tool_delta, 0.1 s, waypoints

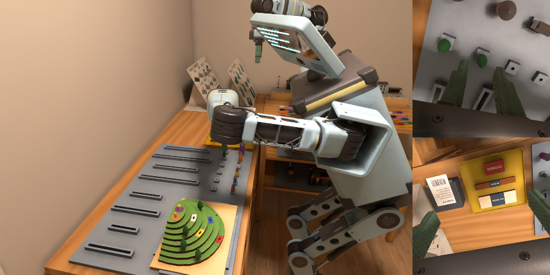R 230 240 1247, 0 100 0, -23 0 -97, 110. L 64 558 1002, 0 100 0, -6 0 -100, 31. Base. Camera 635, -1 46 89, 100 2 0

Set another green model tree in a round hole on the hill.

R500500500500500500500 L500500508500500500500 B500500500
